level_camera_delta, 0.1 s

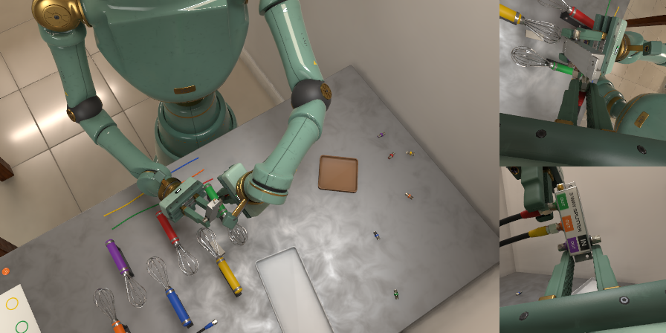R -98 1107 353, 74 -31 -59, -66 -17 -74, 25. L -59 1042 384, -46 86 20, -58 -47 66, 12. Base. Camera 1337, 0 92 40, 100 0 0

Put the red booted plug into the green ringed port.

R501499501500500501475 L498498502480494480489
